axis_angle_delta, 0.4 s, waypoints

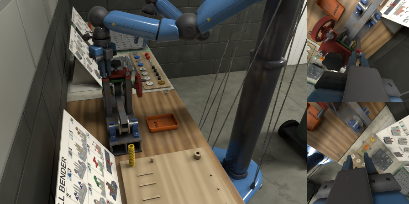R 461 -236 307, 26 0 -97, 78 -59 21, 38. L 662 35 291, 0 0 -100, 87 49 0, 15. Base. Camera 692 954 758, -21 -80 -56, -97 24 1

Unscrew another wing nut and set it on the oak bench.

right position: 0.0 0.0 0.0
left position: 0.1 -0.1 1.8; rotation: -0.01 0.00 1.00 19.3; gripper: 0.0
base: 0.0 0.0 0.0
